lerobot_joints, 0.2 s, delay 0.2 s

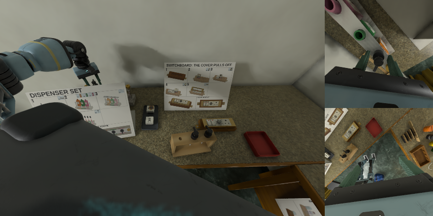R joints -2 139 35 86 135 -97 23, 438 -358 499, 0 0 -100, 0 -100 0, 110. L joints 113 72 -107 63 -83 81 52, 459 643 157, -1 0 -100, -89 46 1, 50. Torso joints 470. Base. Head 25 50. Camera 141 32 585, 58 27 -77, 42 -91 0
{"right_j1.pos": -1.9, "right_j2.pos": 138.8, "right_j3.pos": 35.4, "right_j4.pos": 86.4, "right_j5.pos": 134.9, "right_j6.pos": -97.0, "right_j7.pos": 23.5, "right_grip.pos": 100, "left_j1.pos": 113.3, "left_j2.pos": 72.3, "left_j3.pos": -106.6, "left_j4.pos": 62.8, "left_j5.pos": -83.1, "left_j6.pos": 81.2, "left_j7.pos": 52.4, "left_grip.pos": 45, "t1.pos": 470.2, "forward.pos": 0.0, "left.pos": 0.0, "turn_left.pos": 0.0, "pan.pos": 25.0, "tilt.pos": 50.1}

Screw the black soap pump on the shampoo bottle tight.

{"right_j1.pos": -1.9, "right_j2.pos": 138.8, "right_j3.pos": 35.4, "right_j4.pos": 86.4, "right_j5.pos": 134.9, "right_j6.pos": -97.0, "right_j7.pos": 23.5, "right_grip.pos": 100, "left_j1.pos": 112.6, "left_j2.pos": 72.1, "left_j3.pos": -106.7, "left_j4.pos": 62.5, "left_j5.pos": -82.9, "left_j6.pos": 80.6, "left_j7.pos": 52.4, "left_grip.pos": 0, "t1.pos": 470.2, "forward.pos": 0.0, "left.pos": 0.1, "turn_left.pos": 0.0, "pan.pos": 25.0, "tilt.pos": 50.1}
